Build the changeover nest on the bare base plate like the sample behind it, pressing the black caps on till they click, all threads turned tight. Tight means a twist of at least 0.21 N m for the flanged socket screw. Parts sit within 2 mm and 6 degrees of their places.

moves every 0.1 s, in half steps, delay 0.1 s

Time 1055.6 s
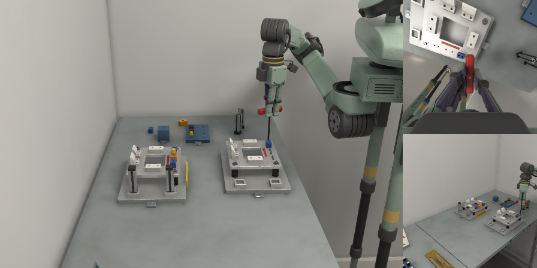C524 R557626581500600500482500598014e603592654

R500504500500620500500e518486496
R500504500500620500500e506496499
R500504498500620500500e504498499
R500504498500620500500e492508503
R500504500498618500500e491514505
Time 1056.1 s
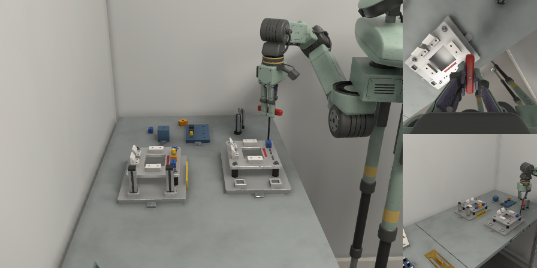C524 R557626581500600501576500565014e605590653

R500504500498620500500e497508504
R500504500498620500500e502502502
R500504498498618500500e502500500
R500504498498620500500e502502502
R500504498498618500500e502502502
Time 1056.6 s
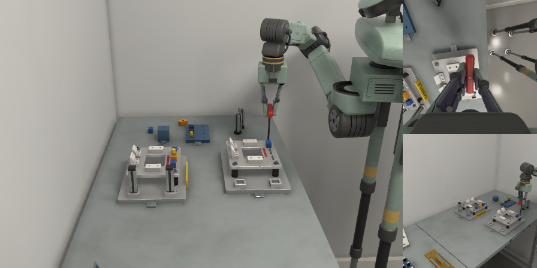C524 R557626581500600500595500467014e604590653

R500504500498620500500e504502501
R498504500498620500500e504502501
R500504500498622500500e504502501
R500504498498618500500e502502502
R500502498500618502500e494508503
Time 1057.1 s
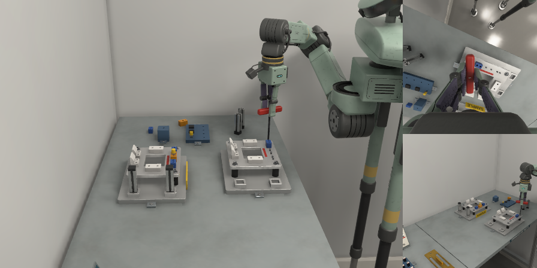C524 R557626581500600500519500402014e605590653

R498502498500612500500e488512504
R498502500498572500500e493512505
R500502500498530500500
hold
hold
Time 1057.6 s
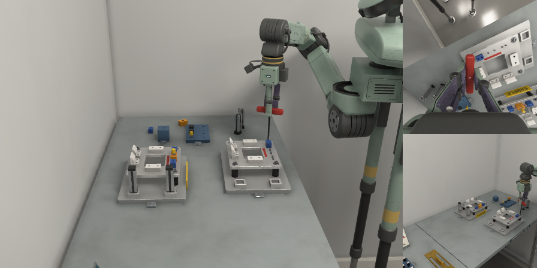C524 R557626581500600500458500409014e604591654

R500502500500546500500e504498499
R500502500500582500500e500504502
R500502500500568500500e498504502
R498502500500532500500
hold
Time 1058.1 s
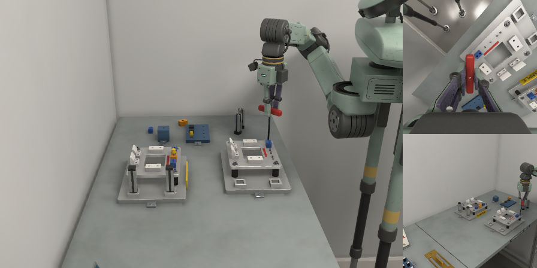C524 R557626581500600500427500432014e603591654

hold
R500502500500494502500
R500502500500488502500
R500498500500488500500
R498492500
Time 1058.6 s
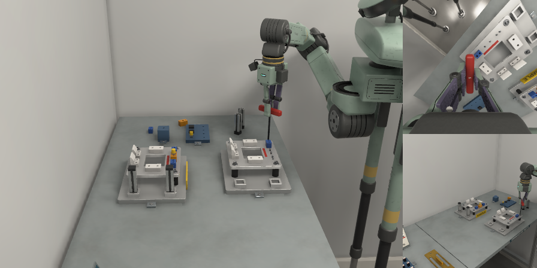C524 R557626581500600500430500429014e602592654

R500486500
R496482503500502502500
R473484512500508502500
R444486522500514500500
R420492533500520500500e475496491
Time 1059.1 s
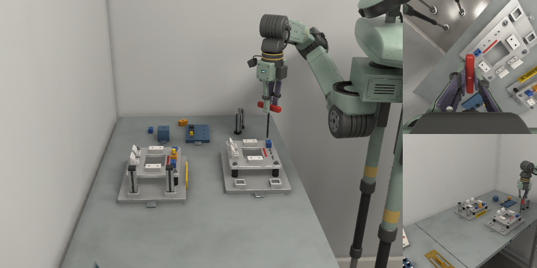C524 R554622583500600500429500430014e601590653

R408498538500524500500
R403500541500526502500
R399500544500526502500
R397500544500526502500
R397500544500526502500
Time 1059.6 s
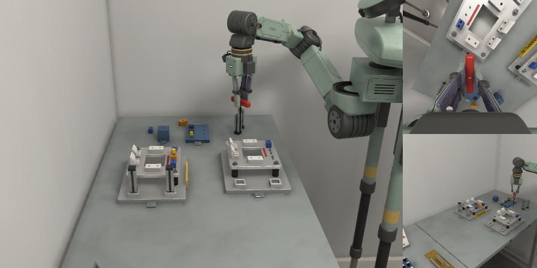C524 R530622593501600499415500447014e592589649

R399500542502526502500
R399500542502526502500
R397500542503526504500e442502473
R397500542501528504500
R399500542500526502500
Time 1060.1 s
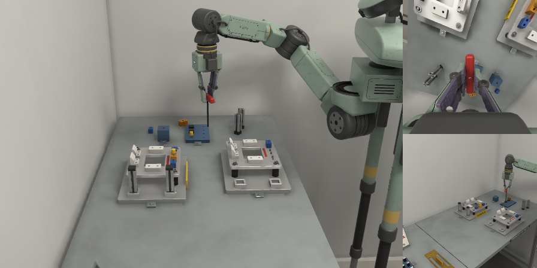C524 R504622604501600500405501468014e578588643

R399500542500526502500
R403502541502526502500
R408504538502524502500
R423512530502520502500
R441520524503516504500
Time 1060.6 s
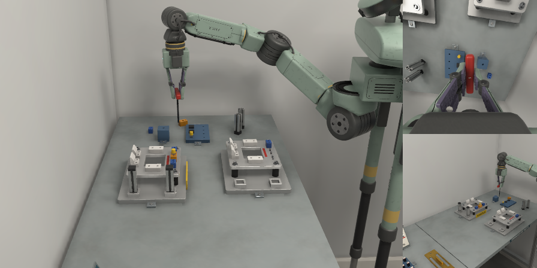C524 R479622614501600499401501489014e561591630

R456526518503512504500
R466528515500510502500
R481520507500506500500
hold
R500498500
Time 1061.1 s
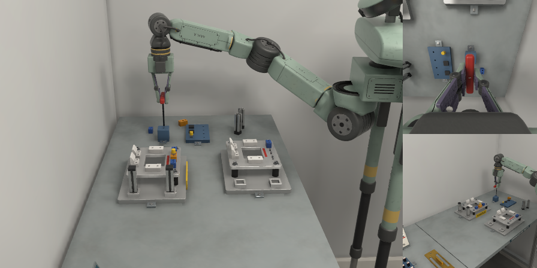C524 R471628618500600500400500498014e556594627

hold
R500500500
hold
R499504496
R497506496
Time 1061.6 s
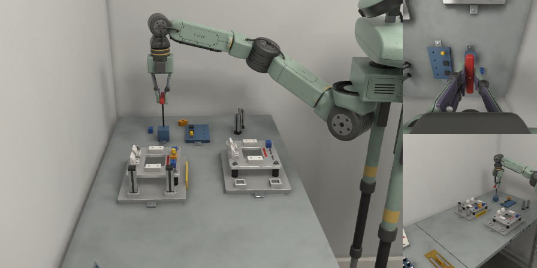C524 R471628618500600500400500498014e556594627

R497510496
R498512498
R500512500
R500512500
R500508500
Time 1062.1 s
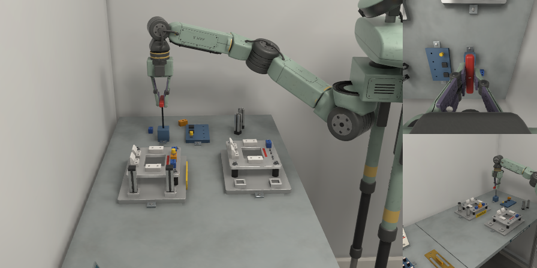C524 R470631617500600500400500498014e556595628

hold
hold
R500514500
R500530500
R500542500
R500538500
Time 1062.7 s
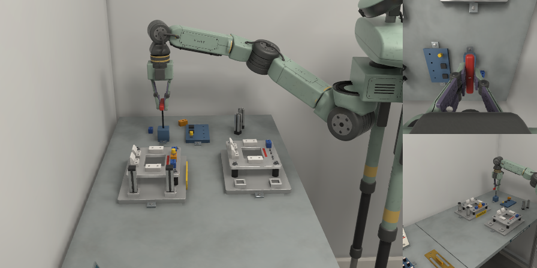C524 R470635617500600500400500498014e557598630

R500522500
hold
hold
R500502500500500500515
hold
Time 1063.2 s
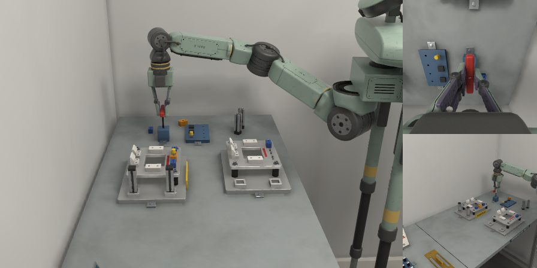C524 R470639617500600500400500498015e557599631

hold
hold
hold
hold
hold
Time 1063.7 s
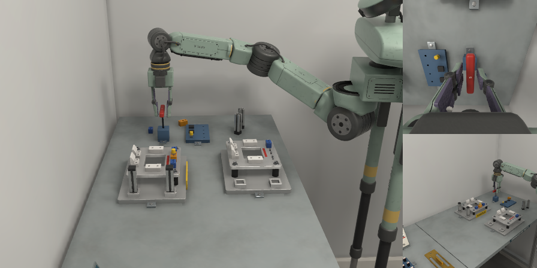C524 R470640617500600500400500498029e557599631

hold
hold
hold
hold
hold
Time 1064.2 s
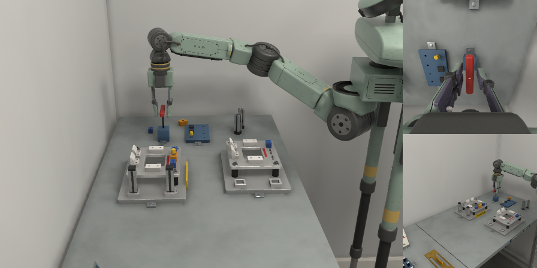C524 R470640617500600500400500498029e557599631

hold
hold
hold
R500478500
R500458502
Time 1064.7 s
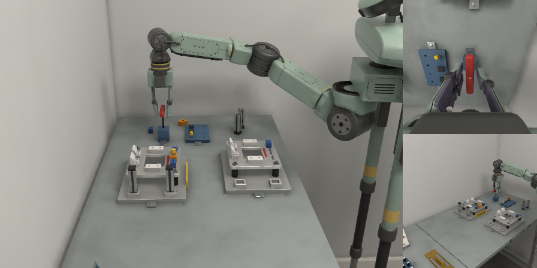C524 R470638617500600500400500498029e557598631

R499446508
R496452519
R492472543500502500500
R487490568
R485504583500504500500
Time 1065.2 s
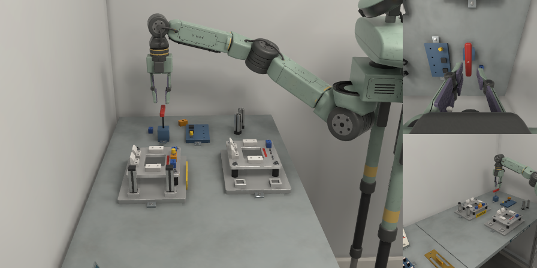C524 R469629625500600500400500499029e555595626

R480512579
R475532556
R468552531502502500500
R463566509
R463568493502502502500
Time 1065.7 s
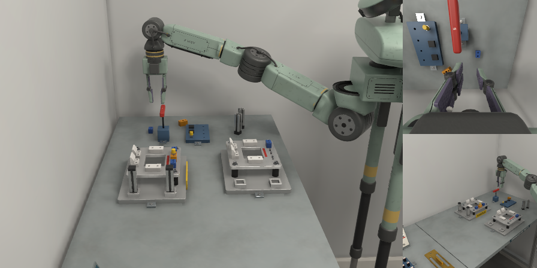C524 R462638638501600499400501501029e547602619

R470564486500502502500
R480558485
R487552481500502500500
R494544483
R496526488
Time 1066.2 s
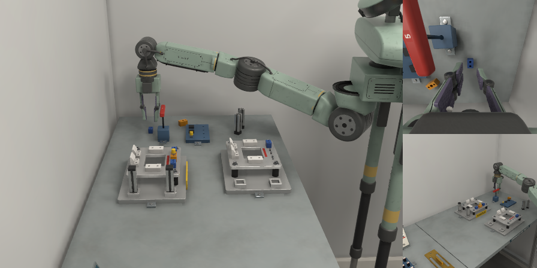C524 R457653634500600500400500503029e545609620

R499510496
hold
hold
R500512500
R500524500500498502500
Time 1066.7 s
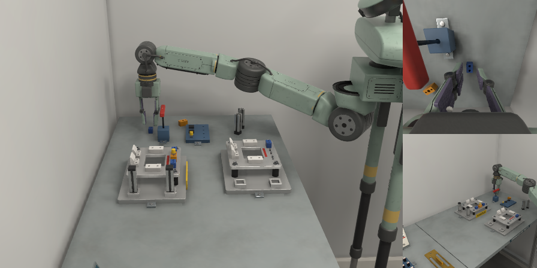C524 R457655633500600500400500503029e545610622

R500534500
R500532500
R500522500
hold
hold
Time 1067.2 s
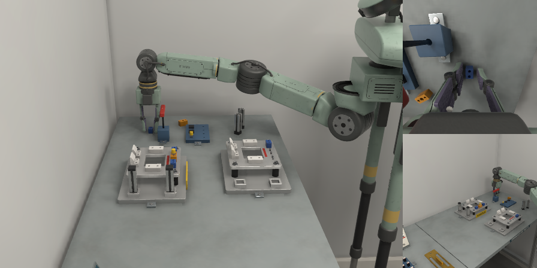C524 R457661633499600500400499502029e547612625

R500498500500500500470
hold
hold
hold
hold
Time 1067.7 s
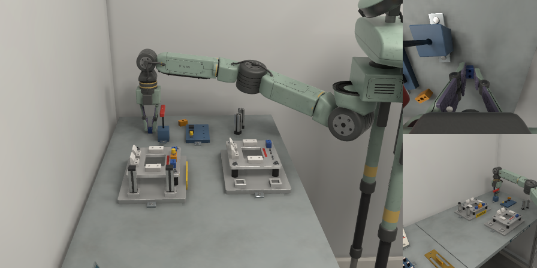C524 R457661633499600500400499502016e547612625

hold
hold
hold
hold
hold
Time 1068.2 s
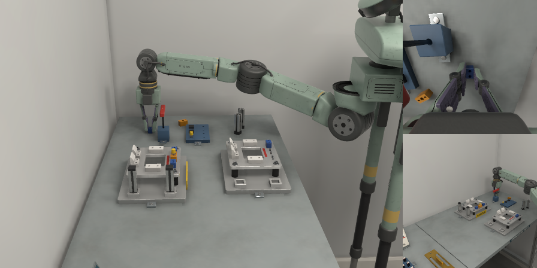C524 R457661633499600500400499502015e547612625

R500480500
R501460504
R502448518
R506450533
R520452546
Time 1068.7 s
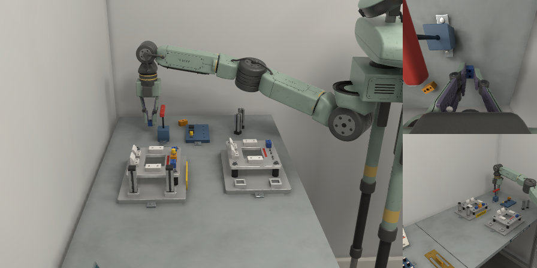C524 R458652637499600500400499502015e545609621

R534452544
R554454529
R570456509
R576464492500494498500
R566472483498484498500
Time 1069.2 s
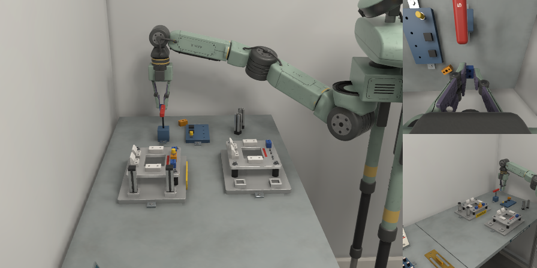C524 R472640642499600501400499501015e560601635

R553480477498472498500
R547484472500464498500
R542488466500462498500
R539490462500460498500
R537492461498460498500
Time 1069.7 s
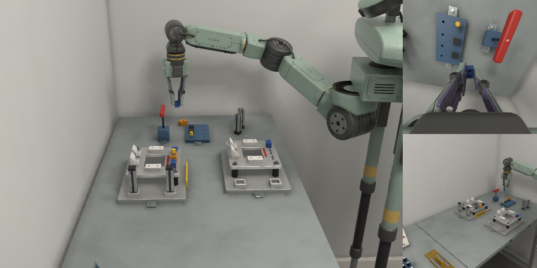C524 R484636634499600501404500471015e571597643

R535494457498460500500
R534496455500460500500
R533496457500460498500
R533494457500460498500
R535494457498460498500
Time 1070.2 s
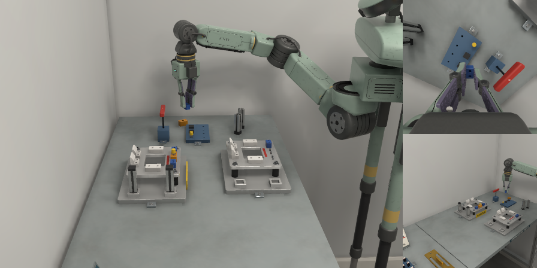C524 R493635623500600500421500439015e577596646

R535494457500460500500
R535496457500460500500e511508511
R533496457500460500500
R533496457498460498500
R533494457498462498500
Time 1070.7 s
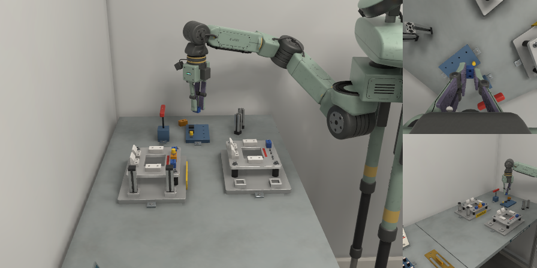C524 R501633612499600500448500415015e581597649

R533494457500462498500
R535494457500460500500
R535496457500460500500
R535496457500460500500
R535496457500460498500
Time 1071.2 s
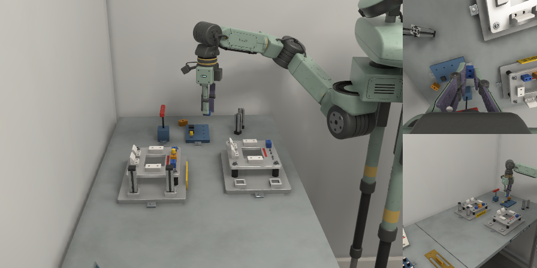C524 R510632601499600500480500402015e582598650

R535498457500460498500
R535498457500460498500
R535498459500460498500
R537498459498460500500
R537500459498460500500
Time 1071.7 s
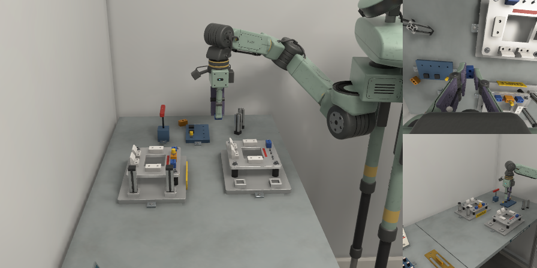C524 R519631590500600500516500401015e581599650

R539500459500460500500
R537502459500460498500e503484494
R537502459500460498500e505480493
R539502461500460498500
R537502461500460500500
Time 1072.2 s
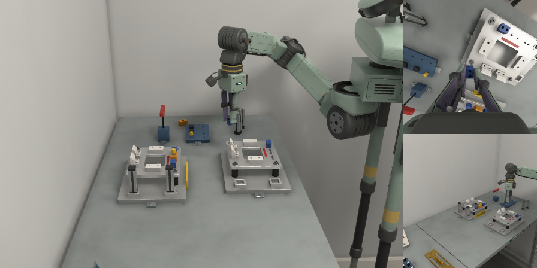C524 R529632580500600500549500413015e580598649

R537504461500460500500
R539504459500460498500
R539504461500460498500
R537504461498460498500
R537504461498460500500
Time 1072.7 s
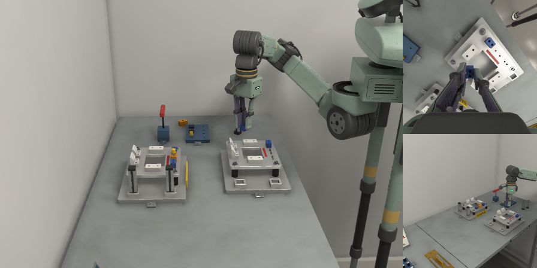C524 R539633569500600500577500436015e575600647

R539504461500460500500
R539504461500460500500
R539504461500460498500e478496483
R537506463500462498500e492478483
R535510463500462498500e490480483
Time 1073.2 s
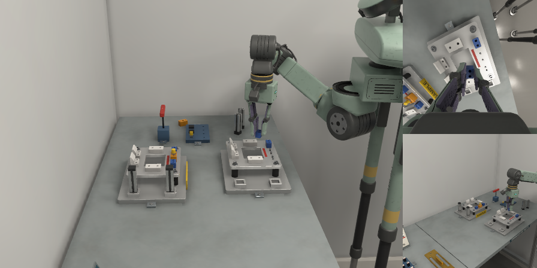C524 R549634559500600500594500467015e570599643

R536520465500460500500
R530530468500460500500
R525538475500464500500
R520542481500472498500
R513534490498482498500
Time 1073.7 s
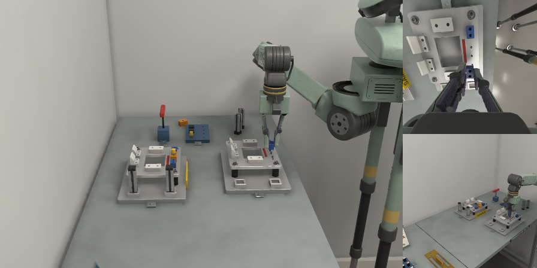C524 R556642552500600501600500499015e563602639

hold
R500502500
hold
hold
hold
R500504502
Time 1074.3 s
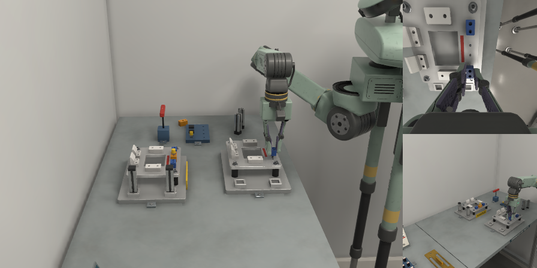C524 R557644551501600500600499502015e562604639

R502508502
R502510502
R500510500
R498514500
R500514500
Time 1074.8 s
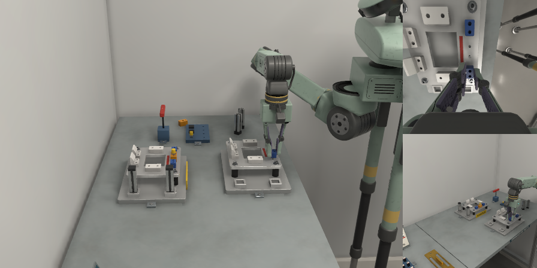C524 R557646552501600500600499502015e562605640

R500510500
hold
hold
R500502500500500500510
hold
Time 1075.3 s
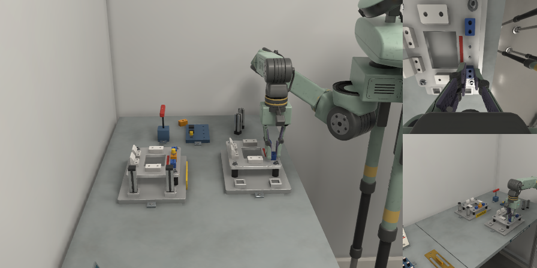C524 R557647552501600500600499502016e562606640

hold
hold
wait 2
R500490500
R500482500
R500476498
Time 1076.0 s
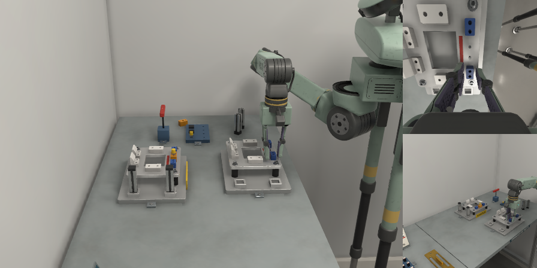C524 R557646552501600500600499501025e562605640

R498472502502500500509
R483462524502508500500
R466456549500516500500
R449468571498524500500e568486543
R439484585500526500500e577488548
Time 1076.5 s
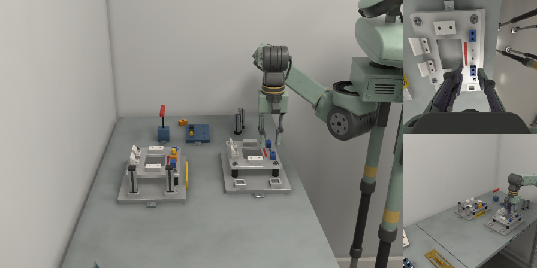C524 R552637558501600500600499494034e570602644

R434494594502528502500e580486544
R432498594500528502500e571488533
R430500596502530502500e558492527
R430500596500528502500
R432500594500528502500
